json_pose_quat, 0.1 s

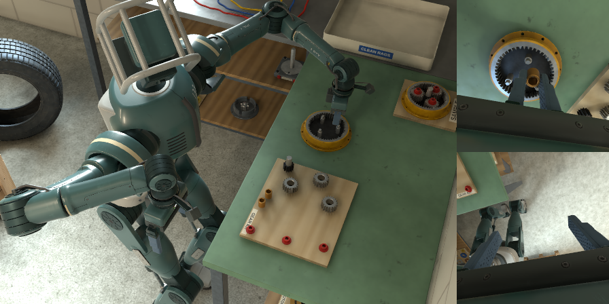R 260 -325 335, 0 0 -100, 0 -100 0, 110. L 446 409 91, -1 -1 -100, 19 -98 0, 21. Base. Camera 730 -944 1500, -29 58 -76, 90 43 -2
{"right": {"position": [0.260, -0.325, 0.335], "rotation": [0.000, -1.000, 0.000, 0.000], "gripper": 0.110}, "left": {"position": [0.446, 0.409, 0.091], "rotation": [0.003, 0.995, 0.097, -0.006], "gripper": 0.021}, "base": [0.000, 0.000, 0.000]}

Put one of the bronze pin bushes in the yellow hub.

{"left": {"position": [0.448, 0.421, 0.084], "rotation": [0.001, 0.995, 0.097, -0.005], "gripper": 0.010}}
